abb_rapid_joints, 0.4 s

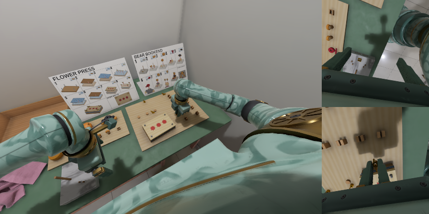R joints 28 50 -39 112 91 -118 -10, 386 -294 906, 1 -1 -100, -100 -3 -1, 12. L joints 65 32 -74 135 124 -136 64, 286 102 1033, 0 0 -100, -100 -10 0, 110. Torso joints 411. Base. Camera 109 -35 1441, 54 -28 -79, -46 -89 0
T_ROB_R: MoveAbsJ [27.6,49.5,-39.2,112.0,91.4,-117.6,-10.3], vmax, fine, tool0;
T_ROB_R: g_MoveTo 12.5;
T_ROB_L: MoveAbsJ [65.1,31.7,-73.6,135.4,123.8,-136.4,64.5], vmax, fine, tool0;
T_ROB_L: g_MoveTo 110.0;
Set_torso [411.4];
Set_base [0.0,0.0,0.0];

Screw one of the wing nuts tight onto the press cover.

T_ROB_R: MoveAbsJ [32.5,47.6,-47.0,121.6,97.1,-125.3,4.9], vmax, fine, tool0;
T_ROB_R: g_MoveTo 0.4;
Set_base [0.1,0.0,0.0];
